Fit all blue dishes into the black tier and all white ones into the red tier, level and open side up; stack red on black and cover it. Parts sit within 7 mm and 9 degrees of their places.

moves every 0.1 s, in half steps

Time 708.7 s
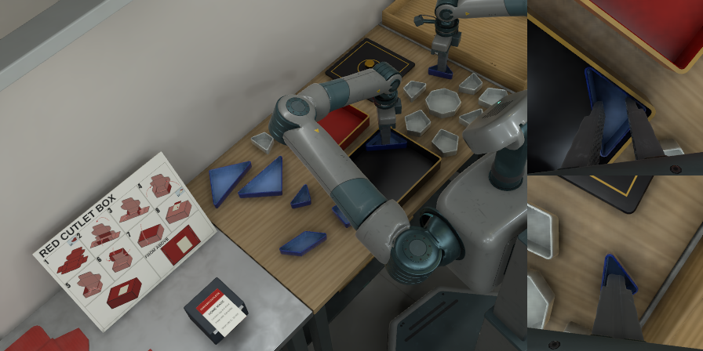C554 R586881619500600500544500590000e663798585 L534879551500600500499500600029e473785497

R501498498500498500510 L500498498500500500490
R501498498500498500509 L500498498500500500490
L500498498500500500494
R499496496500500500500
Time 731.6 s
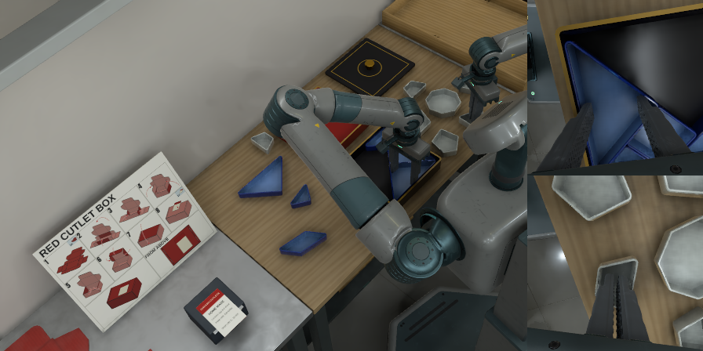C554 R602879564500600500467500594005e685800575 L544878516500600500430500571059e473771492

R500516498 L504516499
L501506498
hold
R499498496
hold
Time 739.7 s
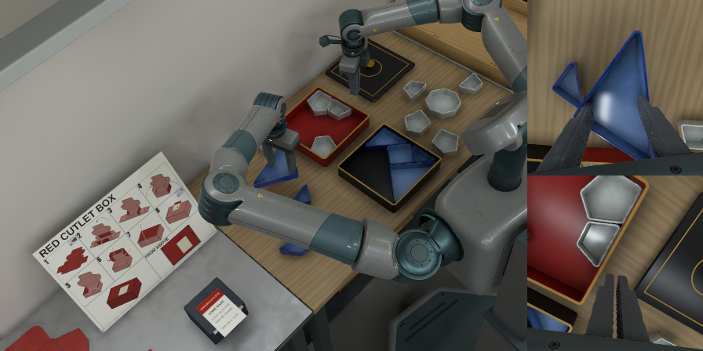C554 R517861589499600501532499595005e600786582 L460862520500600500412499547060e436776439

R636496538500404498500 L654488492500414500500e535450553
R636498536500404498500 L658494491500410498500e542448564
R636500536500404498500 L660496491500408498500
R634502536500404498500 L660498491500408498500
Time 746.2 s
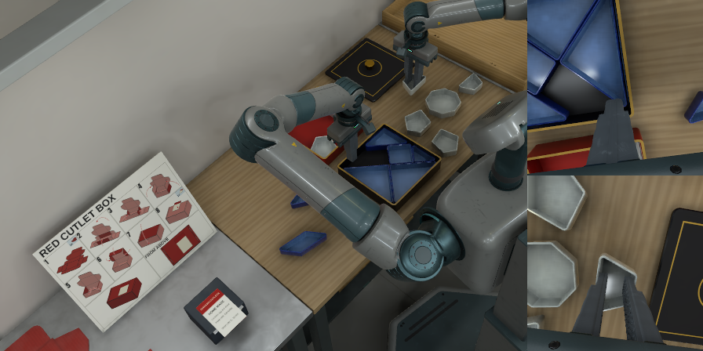C554 R560870600499600500428499570021e645796588 L505861525501600500428500430000e457758466

R429422445 L354496568e462542478
R399448421500498498500 L352498570e471542488
R379470407e375474495 L352500570e477542497
R369486399e362480490 L350500570
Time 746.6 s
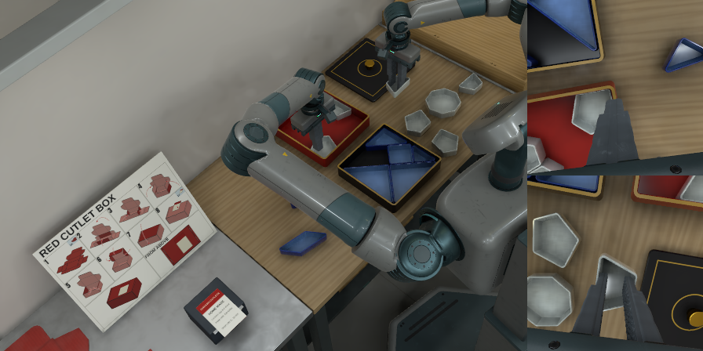C554 R544861588500600500428500569021e632790588 L481861537501600499429500430000e451764462

R364492396e356486483 L354502568
R364498396e352492475 L359508566
R364500396 L367516562
R367502400499498502500 L386528556503498503500
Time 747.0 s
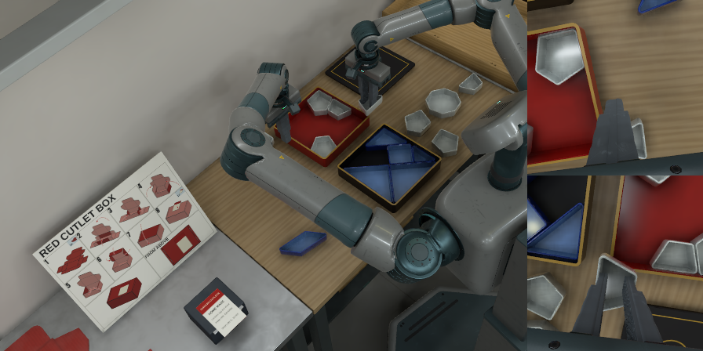C554 R521861572501600500428500569021e608787584 L458863548501600499429500430000e449772465

R372508403 L414538543
R389518413 L445538527
R414528430 L473524515
R442528454 L491510506
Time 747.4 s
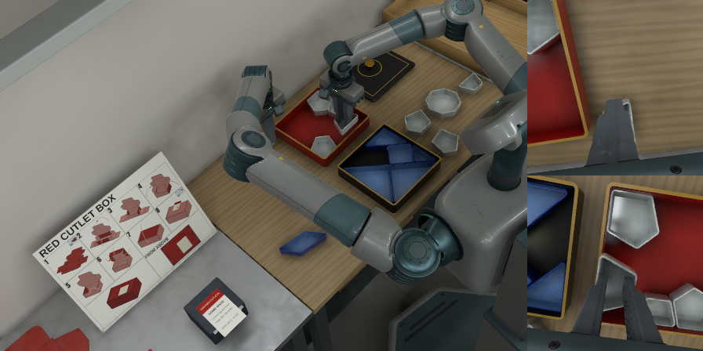C554 R503865559500600500427500569021e588789578 L448869552501600500430501429000e449779469

R472518476 L500500502500500502500
R491508490
hold
hold
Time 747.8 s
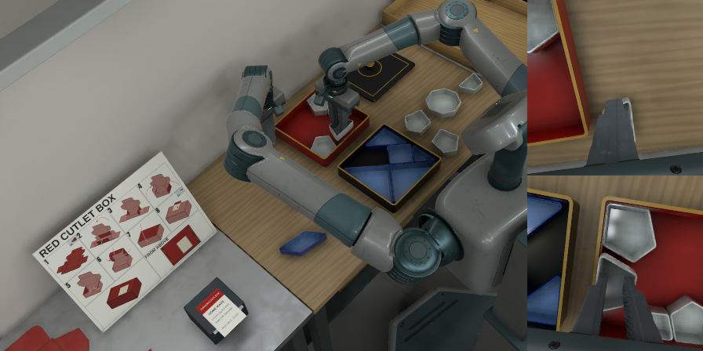C554 R501867557500600500427500569021e583791576 L448869553500600500430500429000e449780470

hold
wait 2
L504496501
R504496501 L506496501
hold
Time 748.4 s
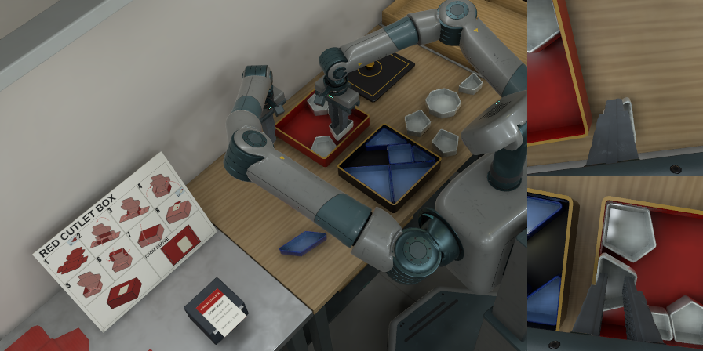C554 R501867557500600500427500569021e584791576 L448869553500600500430500429000e449780470

hold
R504498499
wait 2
R502508500
R502518500
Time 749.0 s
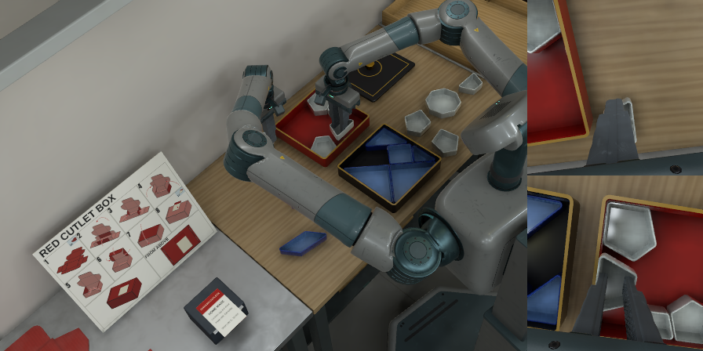C554 R501867557500600500427500569021e584791576 L448869553500600500430500429000e449780470

R502530500
R502536500502500500500
R501538498
R503536495
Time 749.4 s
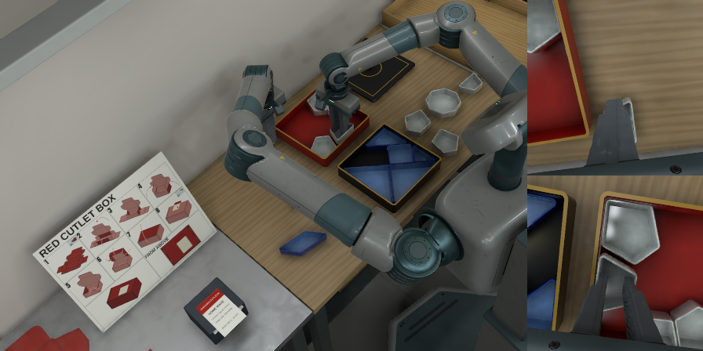C554 R501872557500600500427500569021e583794576 L448869553500600500430500429000e449780470

R503530493e491516498
R503524495
R501516496
hold
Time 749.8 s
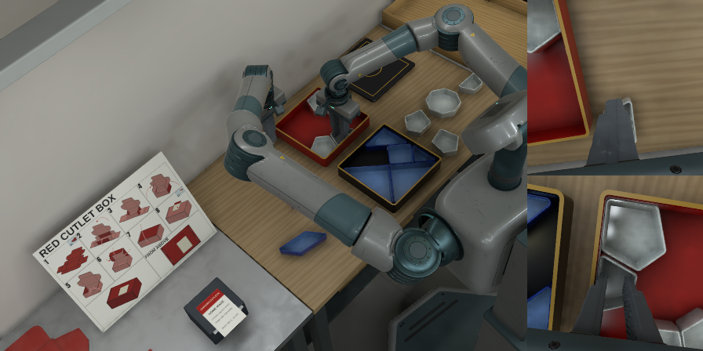C554 R501877556500600501427500569021e583796576 L448869553500600500430500429000e449779470

hold
hold
R504498499500500500491
hold
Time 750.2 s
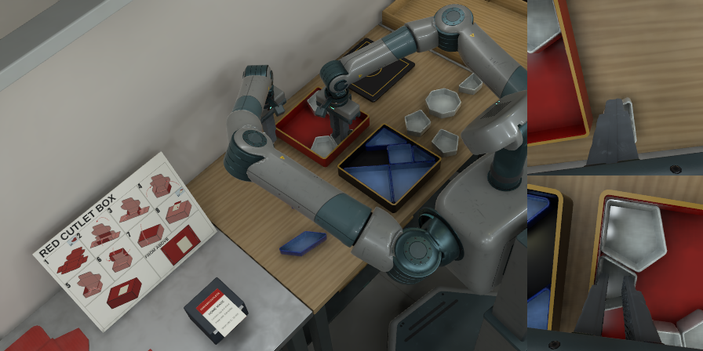C554 R501878556500600501427500569012e582796576 L448869553500600500430500429000e449780470

hold
R502498500
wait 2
L490506511508500508500
L480514521516500517500
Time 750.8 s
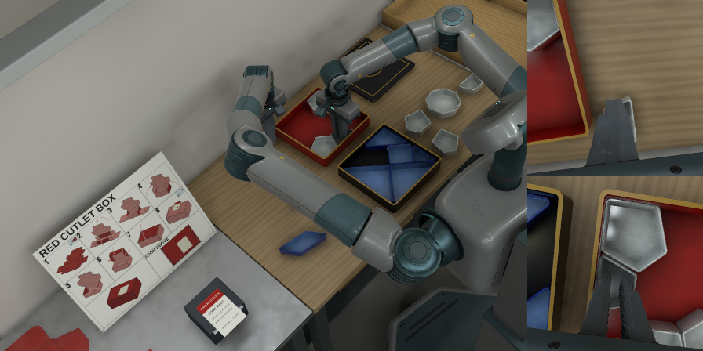C554 R501878556500600501427500569012e582796576 L447869554498600502430500429000e449779470

L470518530524500523500
L470522530524500525500
L475530524519500518500
L485542516
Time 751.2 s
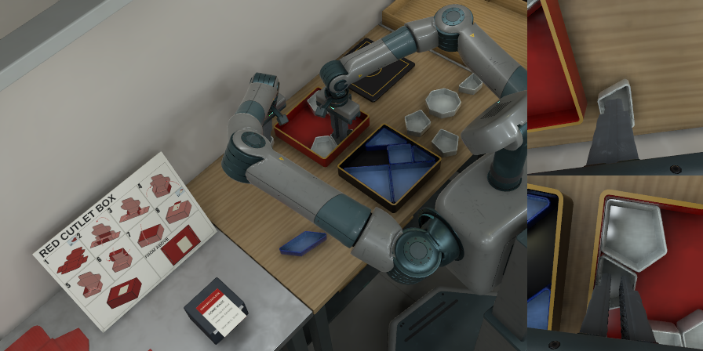C554 R501878556500600501427500569012e582796576 L443873558486598514430500429000e448779468

L492544510
L497538505
L505524497497500497500
L513512487494500493500
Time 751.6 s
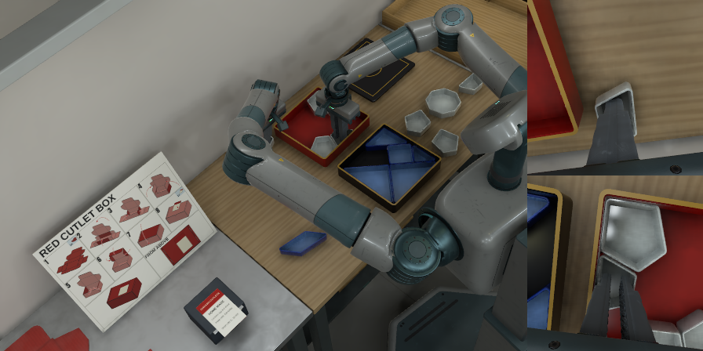C554 R501878556500600501427500569012e582796576 L442880559486598514430500429000e448783470

L521504483492500492500
L524500478489500490500
L524500478489500490500
L524500478489500490500
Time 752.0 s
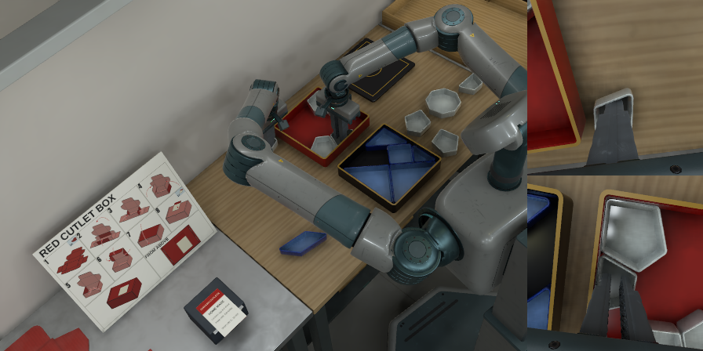C554 R501878556500600501427500569012e582796576 L445880556492599509430500429000e448784470

L523500476489500490500
L523498476489500490500
L523498476489500490500
L524498478489500490500
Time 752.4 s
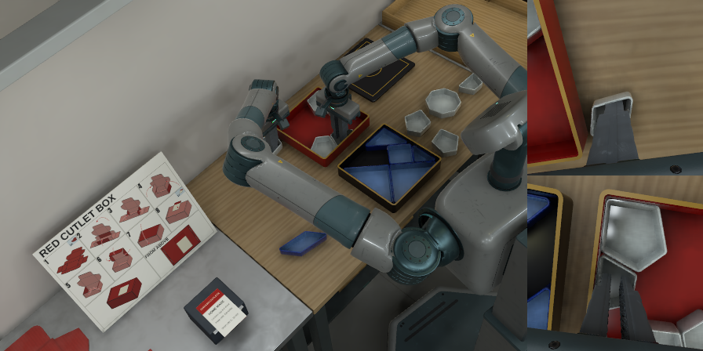C554 R501878556500600501427500569012e582796576 L448881552497600503430500429000e447785470

hold
L510498491
hold
L503498497500500498500
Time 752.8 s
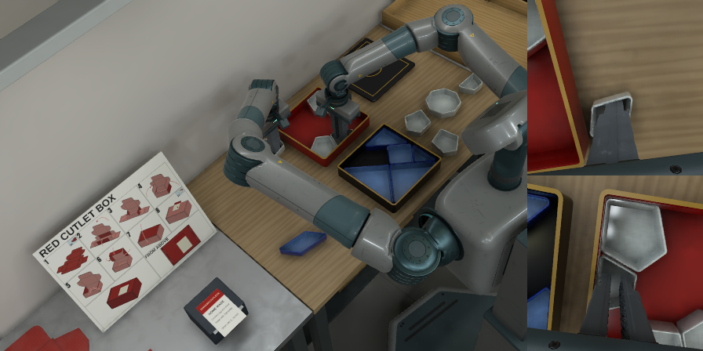C554 R501878556500600501427500569012e582796576 L450881551499600500430500429000e447785470

hold
hold
hold
L501496504500510500500
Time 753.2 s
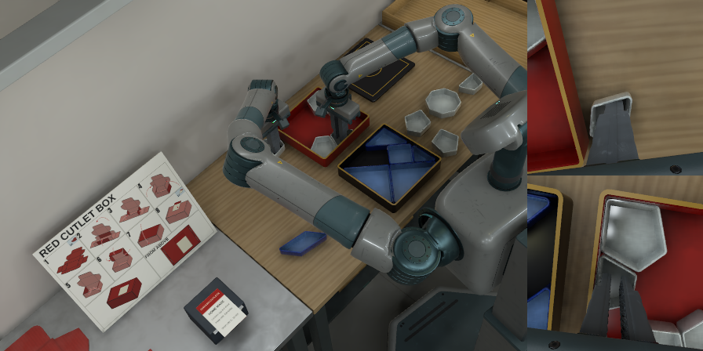C554 R501878556500600501427500569012e582796576 L450881551500600500429500429000e447786470

L500498510500518502500
L499498515500526502500
L498498517500528500500
L497498515500530500500e511512522
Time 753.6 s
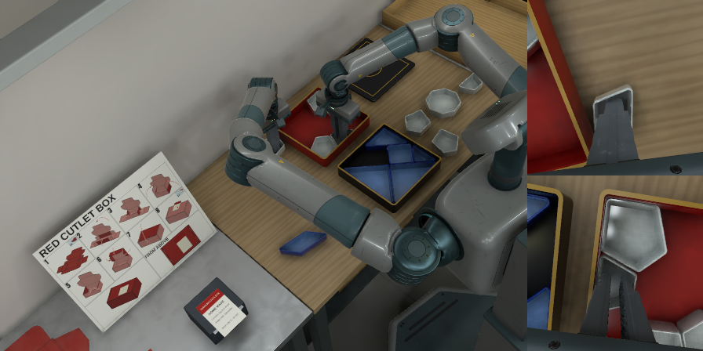C554 R501878556500600501427500569012e582796576 L449881553500600500420500439000e448787471

L499498515500528500500
hold
L501496506500510500522
hold
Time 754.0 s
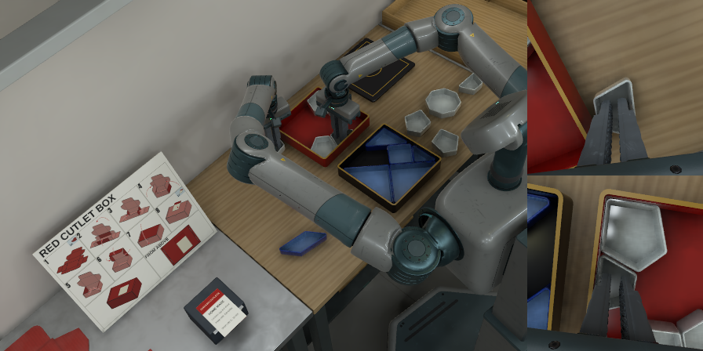C554 R501878556500600501427500569012e582796576 L449881555500600500414500448021e449787473

hold
hold
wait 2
R502474500 L501470498500500502505
R506448499498502500500 L504442499500502500500
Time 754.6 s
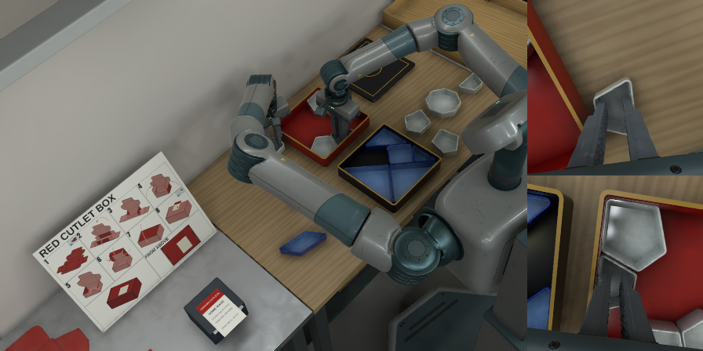C554 R501876556500600500427500569012e582796576 L449879555500600500414500448021e449787473

R521420501498510500500 L510408506500510500500
R546412503500524500500 L520396514500522500500
R583426511500546500500 L533410533500546502500
R617448517500566500521 L547436551500568500500
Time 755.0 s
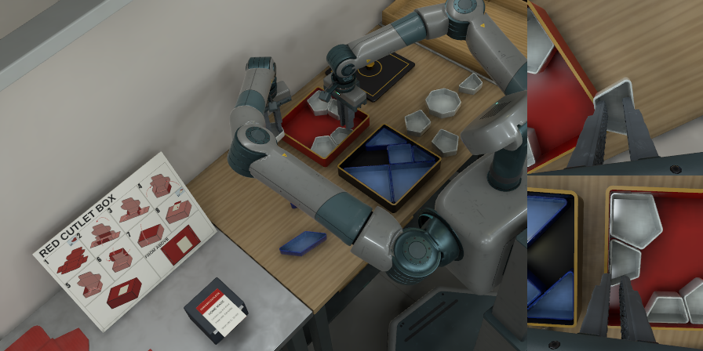C554 R509863557500600500439500579015e589788578 L452864558500600500407500462022e451780473

R643472524500580500500e629466539 L558466562500586500500
R656488525500588500500e642470536 L564484569500594500500
R660496524500592500500 L566494571500598500500
R661504521498592500500 L566498571500598502500
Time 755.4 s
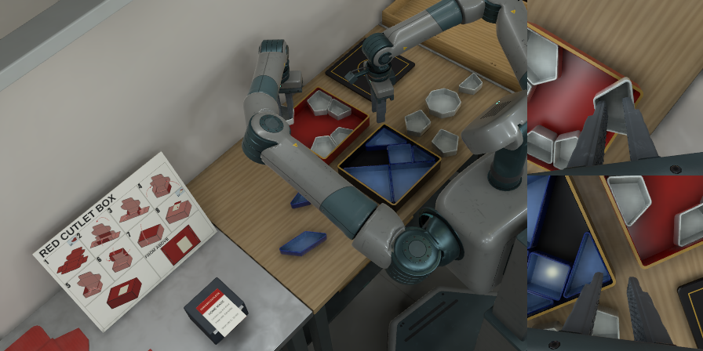C554 R533861562499600501484499599033e612782584 L462861570500600500401500514022e458782483

R655512521498590499500 L563504567500596502500
R644522519498584499500 L561510566500592500500
R616534514500566498500 L550522554500578500500
R582542509500548498500 L537530543502560500500
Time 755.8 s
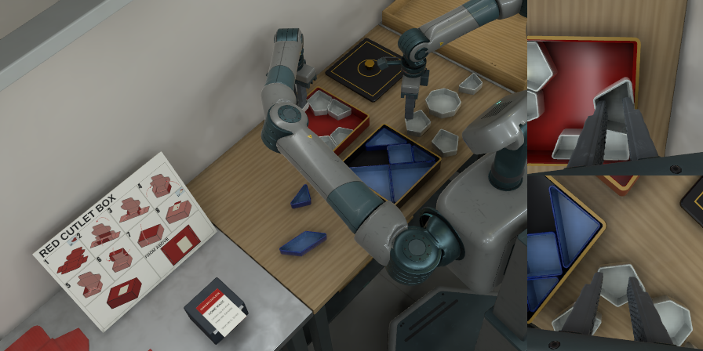C554 R556865565499600500528500596033e635784586 L471863580500600499420500560022e468788494

R546534503500528498500 L522526524502536500500
L511514510502518500500
hold
hold
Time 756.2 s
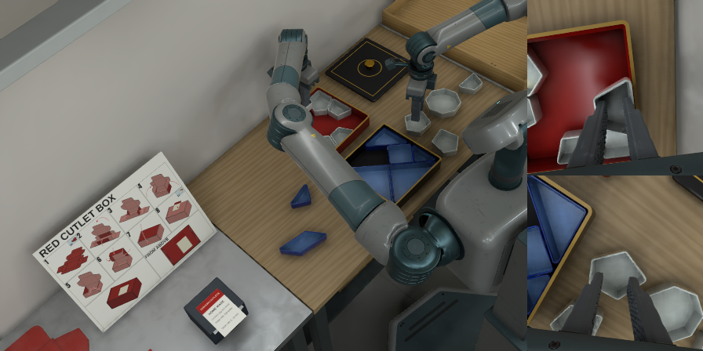C554 R559869565500600500536500593033e641786587 L473866583500600500427500569022e471791497

R501498498
hold
hold
hold
R497498497 L497498495
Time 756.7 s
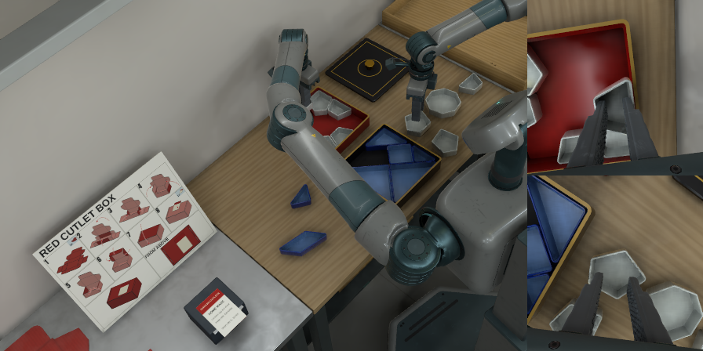C554 R560869566500600500536500593033e641786587 L473866583500600500427500569022e471791497

hold
hold
L499496494
hold
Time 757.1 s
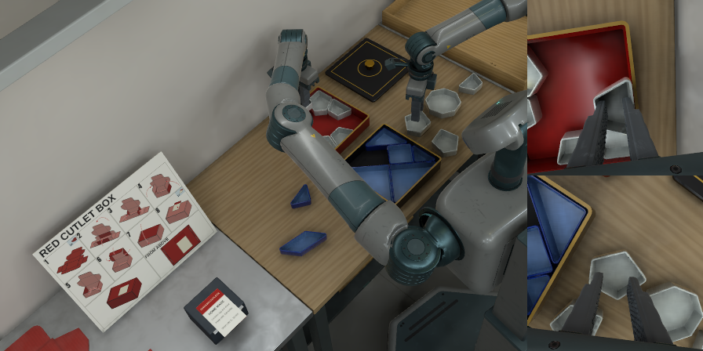C554 R559869565500600500536500593033e640786587 L473866583500600500427500568022e471791497

hold
L499498496
hold
R499506496 L499506496
R501516496e494504501 L499514496
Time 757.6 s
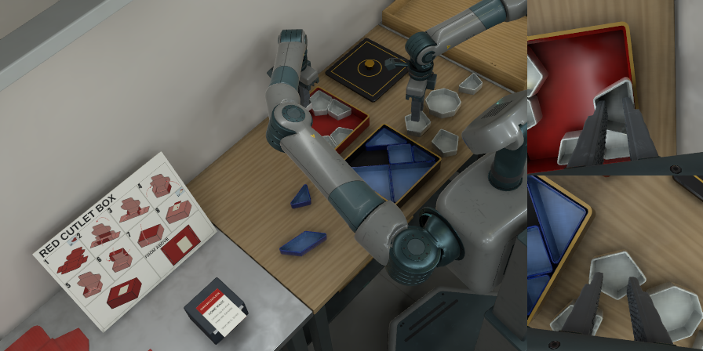C554 R559869565500600500536500593033e640786587 L473866583500600500427500568022e471791497

R501528496 L499526494
R501536498 L499534496
R500540498 L499538496
R500540498 L500536500
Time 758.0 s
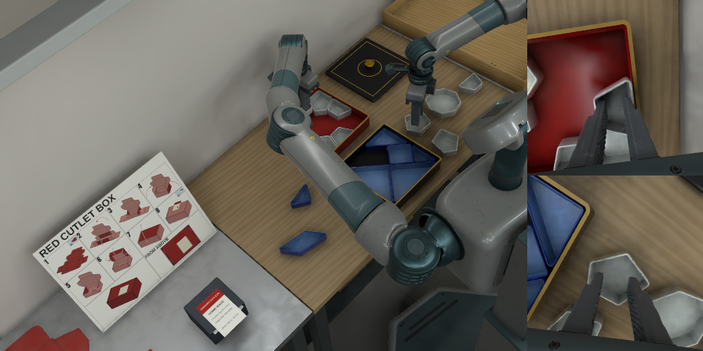C554 R559874565500600500536500593033e640788587 L472872582500600500427500568022e470794497

R500536498 L500534500
R499530496 L500528500
R501520496 L501518498e511510510
R501510496 Le511504510
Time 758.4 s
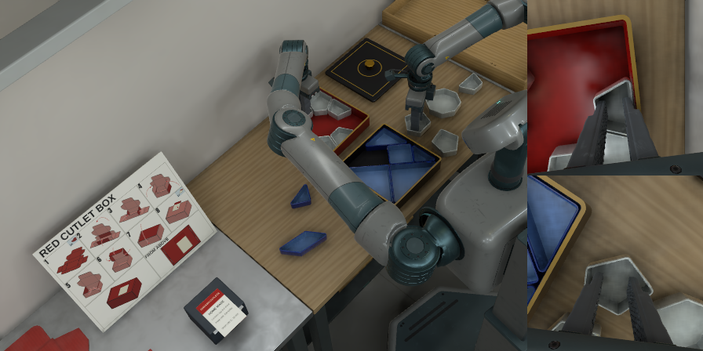C554 R559880565500600500536500593033e639792588 L472877583500600500427500568022e471797498

hold
R500500498
L499498496
R500498498500500500517 L499498496500500500490
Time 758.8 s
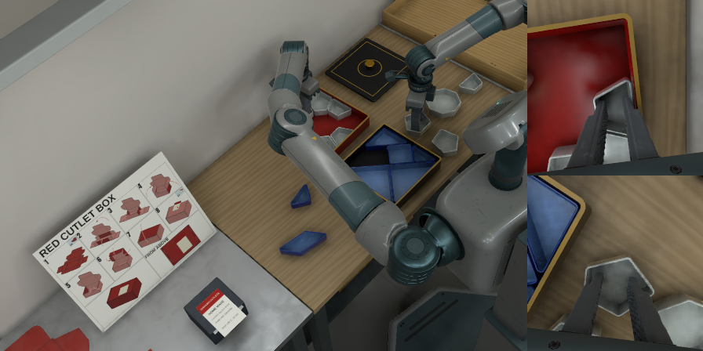C554 R559881565500600500536500593033e639792588 L473877583500600500427500568022e471796498

hold
hold
hold
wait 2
R500472498500500500504 L500472498500500500488
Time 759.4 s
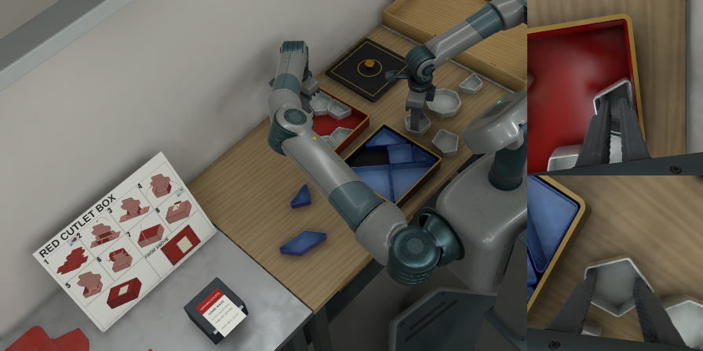C554 R560881565500600500536500593050e639792588 L472877583500600500427500568012e471796498

R498446499 L501444494
R489416498502506500500 L500418473
R477402497502516500500e483444490 L499412445500498500500
R447412500500536500500e450446489 L496428404500496500500
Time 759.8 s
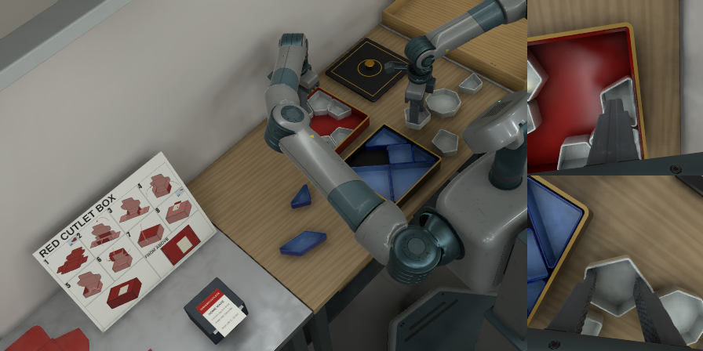C554 R558870566500600500539500592051e639787587 L473867580500600500427500568000e469789495

R415430504500556500500e419452488 L493452374500492500500
R386458506500574500500 L493476348500492498500
R368478509500584500500 L493490333500490498500
R363490510500590500500 L493496325500490498500
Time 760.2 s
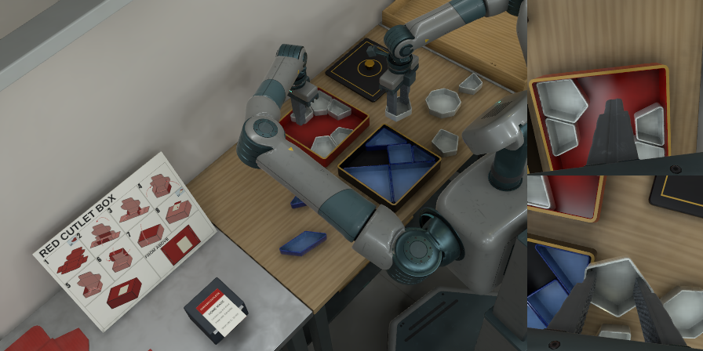C554 R542862567500600500569500572051e624780585 L471861558499600501424499565000e453779476

R363498510500592500500 L495498322500490498500
R367504511502590500500 L497502322498490499500e432482360
R373510510502586501500 L497504324498490499500e443486362
R393522509502572501500 L497510332498490499500
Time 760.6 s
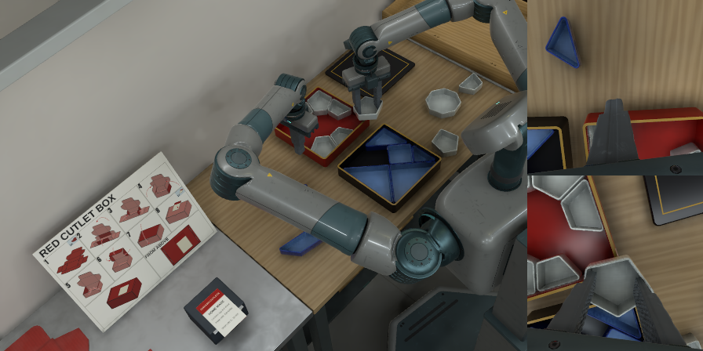C554 R520862569501600500596499529051e603779581 L470861530499600501421499561000e441775452

R417530507502556501500 L498520342498490499500
R452528505500534502500 L498534371
R478516503 L500542403498494499500
L503536444
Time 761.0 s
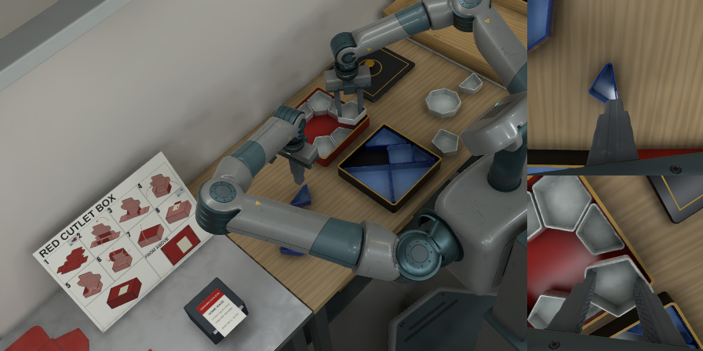C554 R509866570501600500600499504051e593782578 L469866508500600501418499557000e434777433

L504522472
hold
R502498500
hold
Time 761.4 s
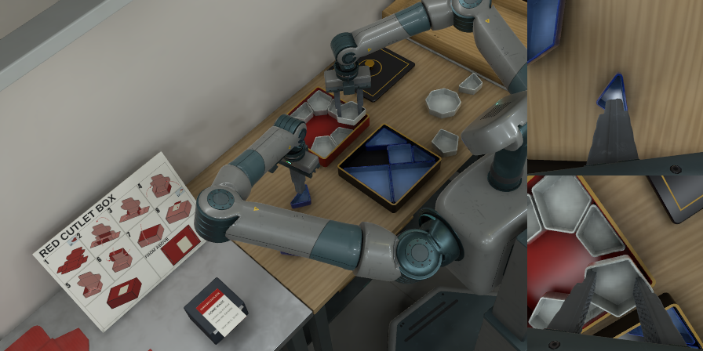C554 R509867570500600500600500504051e593782578 L469869504500600500418500557000e433779430

hold
hold
R504498499
R506498499 L505496503
R506498501
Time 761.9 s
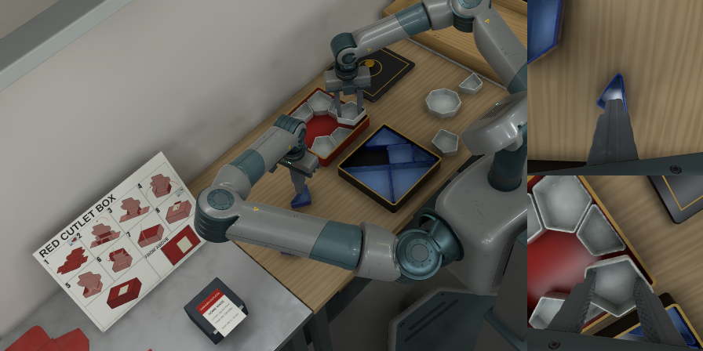C554 R509867570500600500600500504051e592782578 L469869505500600500418500557000e433779430

hold
L504498501
R504496499
hold
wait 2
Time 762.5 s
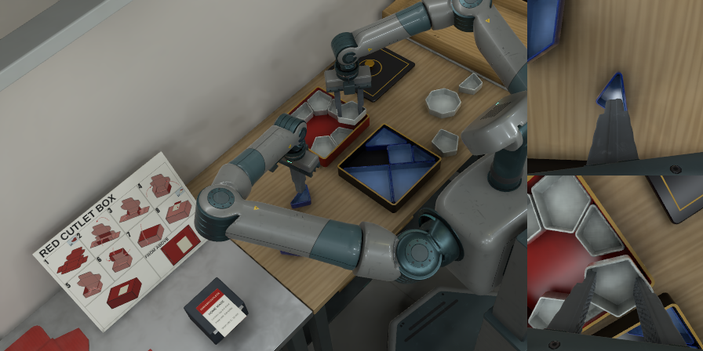C554 R509866570500600500600500504051e593782578 L470869505500600500418500557000e434779431

R502500500 L503500497
R502504501 L503504497
R504508501 L503508497
R504510501502498500500 L501512498
R504512499 L501514498
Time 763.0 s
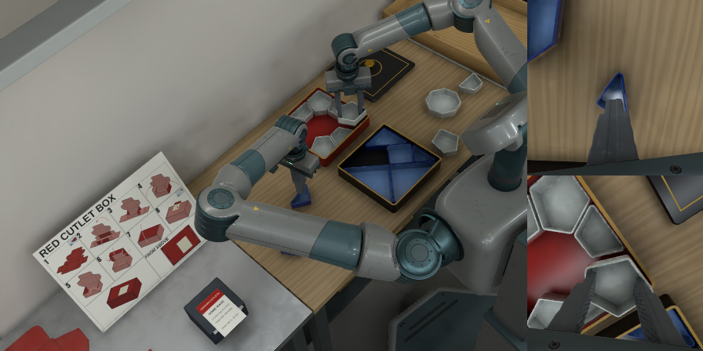C554 R509868570500600500600500504051e593783578 L470870505500600500418500557000e433780431

R502512500 L501514498
R502512500 L504514499
R502512500 L504512499e500504508
R502512500 L504512499e500504508
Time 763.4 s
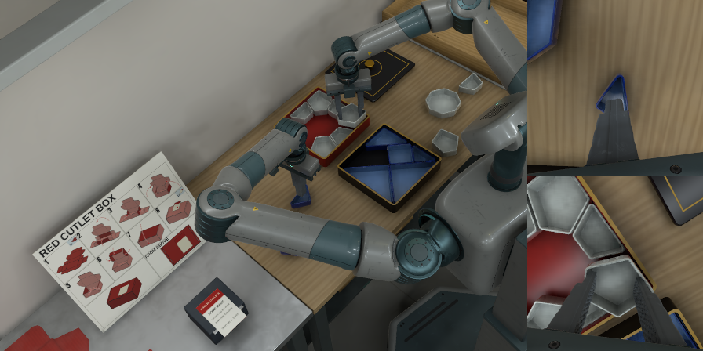C554 R509870570500600501600500505051e592784579 L470873504500600500418500557000e433781432

R504512499 L502512500e503502512
R504512499 L502512500e500506508
R504512499 L502512500
R502512500 L502512500
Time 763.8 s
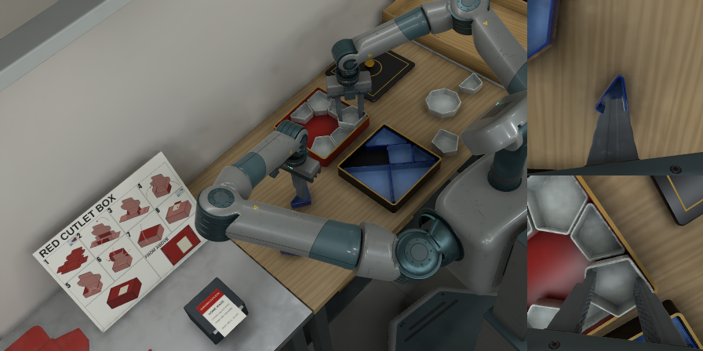C554 R509872570500600501600500505051e592785579 L470875505500600500418500557000e433781432

R502512500 L502514500
R504512499 L502514500
R504512499 L502514500
R504512499 L504514499
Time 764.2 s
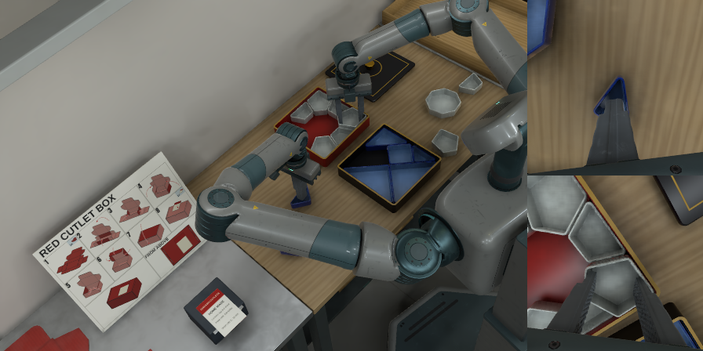C554 R509875570500600500600500505051e592787579 L470878505500600500418500557000e433783433

R504512499 L504512499
R504510499 L504512499
R504510499 L502510500
R502506500
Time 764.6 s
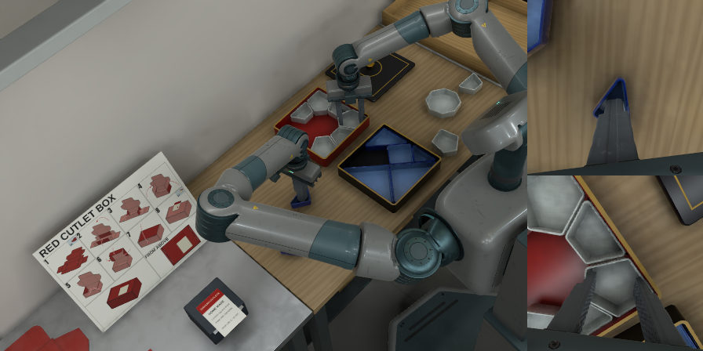C554 R510877570500600501600500505051e592788579 L470880505500600500418500557000e433784433

L502502500
hold
R502498500500500500490 L502498500500500500510
R502498500500500500490 L502498500500500500509
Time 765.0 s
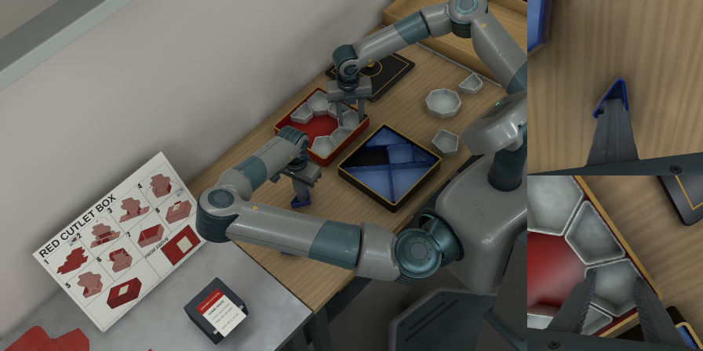C554 R510877571500600501600500505049e592788579 L470881505500600500418500557006e433785433

R502498500500500500490
R504498499500500500496
hold
hold
hold
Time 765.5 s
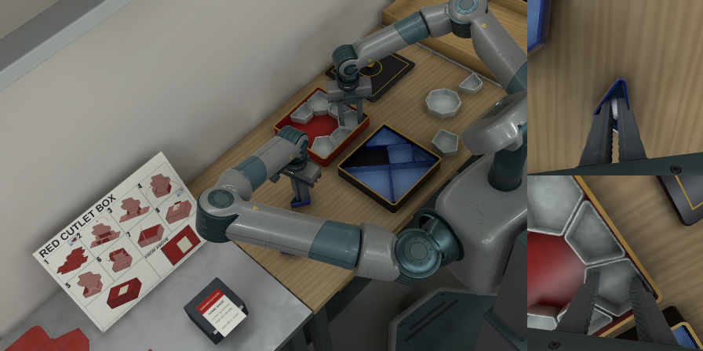C554 R510877571500600500600500505036e592788579 L470881505500600500418500557007e433785433

hold
hold
hold
R501474498500500502471e499484496 L504476499500500502505
R504448499499502502500 L504450499
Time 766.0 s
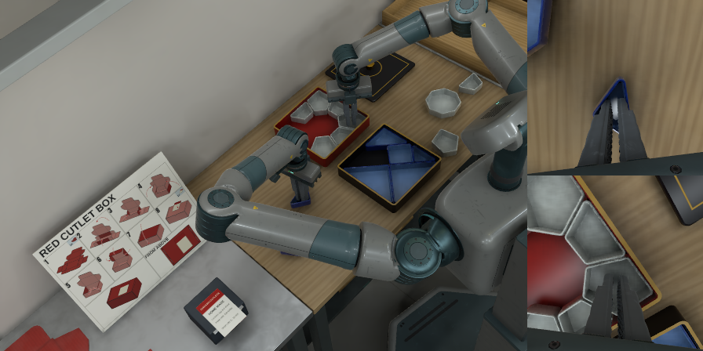C554 R510876570500600500600500505005e592788579 L470879505500600500418500557008e433784433

R522420505500506502500 L509420502
R546412512500512500500 L520406508500502500500e515450503
R584428523500520500500 L550412521500504500500
R617450534498528500500 L583430540500508500500
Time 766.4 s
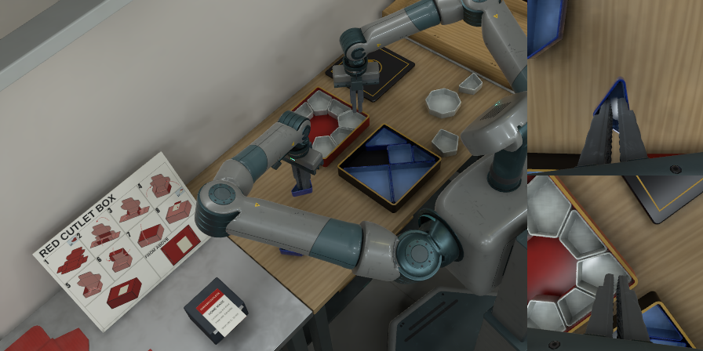C554 R517863573500600501600500497005e599780580 L474865506500600501418499558009e434777433

R642474542498534500500 L613454553498510500500
R655488548498538500500 L630474562498512500500e549466620
R661496548500540498500 L638488564500514500500e560472630
R663498546500542498500 L640496563500514500500e566478632
